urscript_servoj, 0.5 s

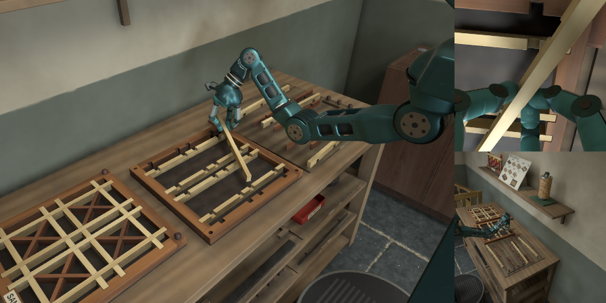R joints -1 56 77 40 -106 139, 629 89 88, -1 6 -100, -45 -89 -5, 6, tips 0 -22 152, 5 3 149, -5 3 149. Torso joints 491. Base. Camera -98 803 745, 57 -56 -60, -70 -71 0
servoj([-0.0216, 0.9745, 1.3417, 0.6950, -1.8516, 2.4305])
rq_move(244)
set_thumb([0.000, -0.022, 0.152])
set_index([0.005, 0.003, 0.149])
set_middle([-0.005, 0.003, 0.149])
set_torso([0.491])
set_base([0.000, 0.000, 0.0000])

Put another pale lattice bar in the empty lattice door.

servoj([-0.2306, 1.0407, 1.1208, 0.7368, -1.8276, 2.2456])
rq_move(240)
set_thumb([0.000, 0.000, 0.141])
set_index([-0.017, -0.010, 0.131])
set_middle([0.016, -0.009, 0.132])
set_base([0.000, 0.000, -0.0003])
